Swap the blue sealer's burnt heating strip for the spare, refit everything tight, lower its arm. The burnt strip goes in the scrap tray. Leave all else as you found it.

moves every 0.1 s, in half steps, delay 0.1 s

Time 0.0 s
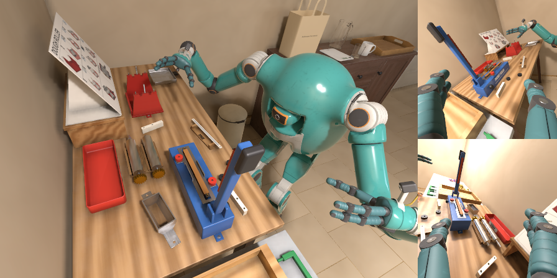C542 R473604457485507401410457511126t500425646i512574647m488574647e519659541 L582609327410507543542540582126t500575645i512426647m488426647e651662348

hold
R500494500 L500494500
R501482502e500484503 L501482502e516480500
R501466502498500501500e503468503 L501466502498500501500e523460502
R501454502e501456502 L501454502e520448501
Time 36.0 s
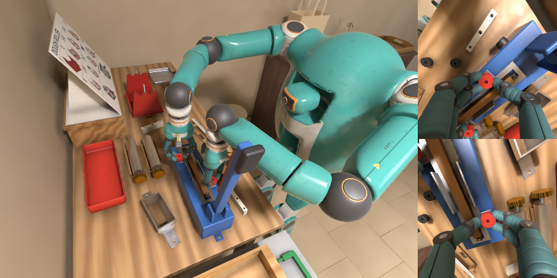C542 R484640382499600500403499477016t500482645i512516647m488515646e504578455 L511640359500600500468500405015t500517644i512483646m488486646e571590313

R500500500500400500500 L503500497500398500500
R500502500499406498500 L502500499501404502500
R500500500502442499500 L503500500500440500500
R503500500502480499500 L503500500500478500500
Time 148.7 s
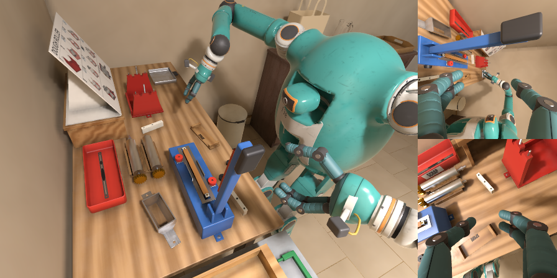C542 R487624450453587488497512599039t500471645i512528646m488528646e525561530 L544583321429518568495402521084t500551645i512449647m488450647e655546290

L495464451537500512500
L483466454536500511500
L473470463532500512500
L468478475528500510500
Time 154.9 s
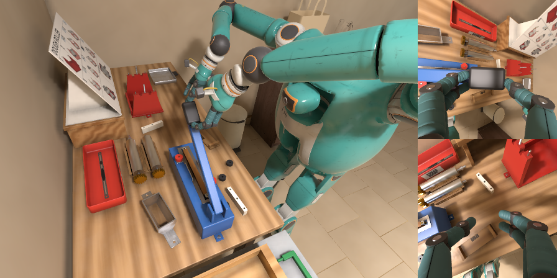C542 R487624450453587488497512599039t500471645i512528646m488528646e525561530 L495594382445578532467445577059t500537645i512461646m488461646e582520317

L480574547467500486500e431504603
L482576540467500486500
L483578536466500485500
L485576529467500486500
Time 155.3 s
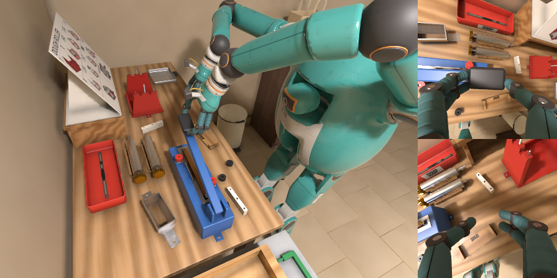C542 R487624450453587488497512599039t500471645i512528646m488528646e525561530 L491611392455589510462471588059t500537645i512461646m488461646e567521339

L490570522472500490500
L492558515476500491500
L494546511482500492500
L495536507488500495500
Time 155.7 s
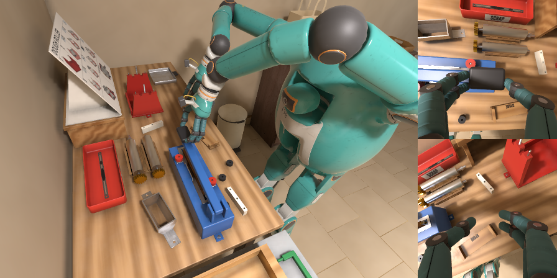C542 R487624450453587488497512599039t500471645i512528646m488528646e525561530 L489625396463592492460492591059t500537645i512461646m488461646e557530356

L495524504490502498500
L497518503493502498500
L496516501495500497500
L497514500
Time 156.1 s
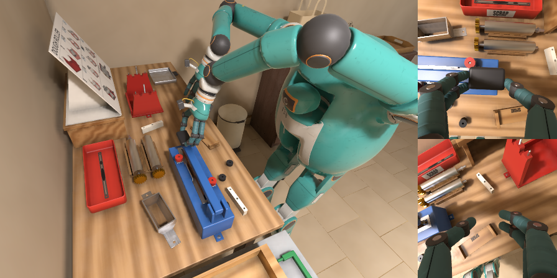C542 R487624450453587488497512599039t500471645i512528646m488528646e526561530 L489630397465593486460499592059t500537645i512461646m488461646e555534362

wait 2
Lt500481496i500514498m500516498
Lt500493499i500506500m500506500
Lt500501500i500499500m500499500
Lt500502500i500498500m500498500
Lt500503500i500497500m500497500
Lt500504500i500496500m500496500
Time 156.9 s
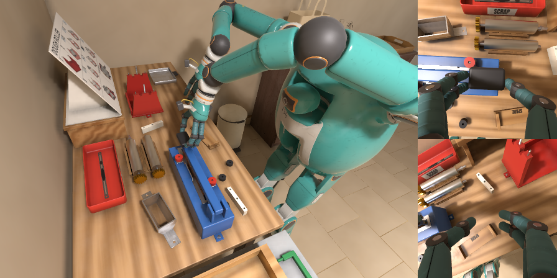C542 R487624450453587488497512599039t500471645i512528646m488528646e525561530 L489631397466593485460501592063t500539645i512459647m488460646e554536363

Lt500509500i500493500m500491500
Lt500507500i500496500m500490501
Lm500491501
Lm500493501
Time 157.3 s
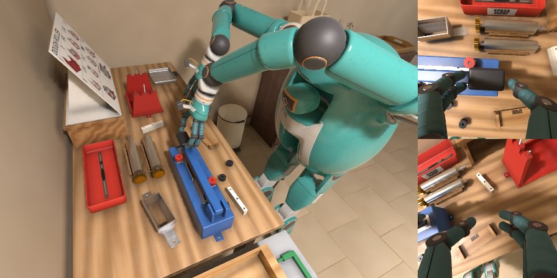C542 R487624450453587488497512599039t500471645i512528646m488528646e526561530 L488631397466593484460501592077t500547645i512453647m488453646e554536363

L500500500
L508482503504502502500
L518458505508502506500
L532440504512502508500m500504500e533434474
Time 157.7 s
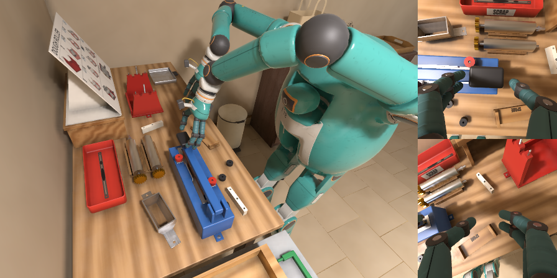C542 R486624450453587488497512599039t500471645i512528646m488528646e525561530 L490626397464592487461498592080t500548645i512453647m488448647e556531361

L550438499515504508500m500505500
L569456485516504510500
L587478469516504510500
L596490461515504508500
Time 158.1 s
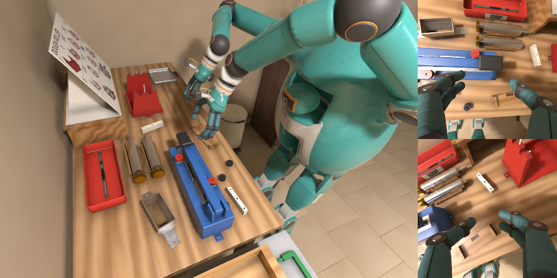C542 R487624450453587488497512599039t500471645i512528646m488528646e526561530 L502617396458590497464486592078t500548645i512453647m488452647e564519354

L595494463515504508500
L580498470512502505500
L560500477510502502500
L532502488506500500500
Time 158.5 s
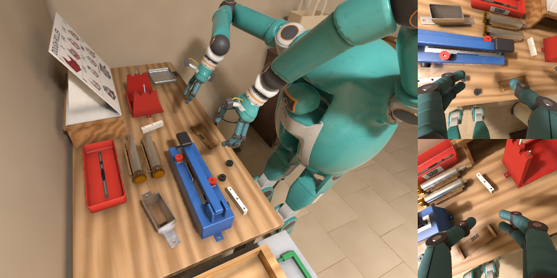C542 R487624450453587488497512599039t500471645i512528646m488528646e526561530 L520615388452588508467474591078t500548645i512453647m488452647e575509342

hold
L500500500500500500500
hold
hold
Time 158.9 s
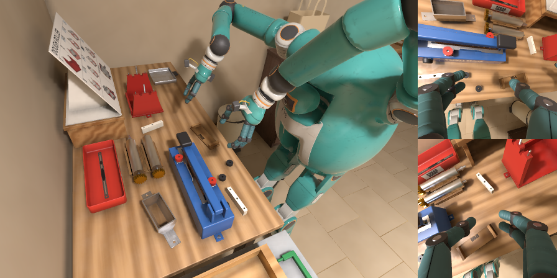C542 R486624450453587488497512599039t500471645i512528646m488528646e525561530 L522615387452587509467472590078t500548645i512453647m488452647e577509338

hold
hold
hold
hold
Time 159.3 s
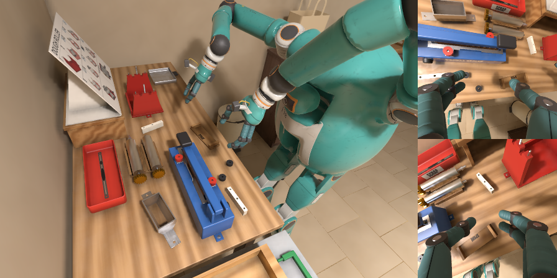C542 R487624450453587488497512599039t500471645i512528646m488528646e525561530 L522615387452587509467473590078t500548645i512453647m488452647e577509338

hold
hold
hold
hold
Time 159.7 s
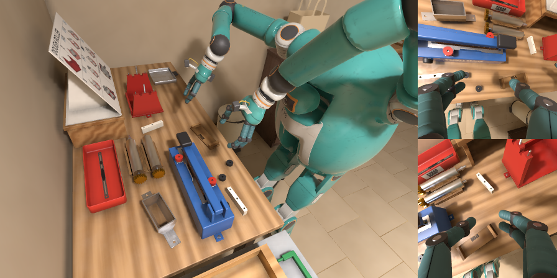C542 R487624450453587488497512599039t500471645i512528646m488528646e525561530 L522615387452587509467473590078t500548645i512453647m488452647e577509338

done
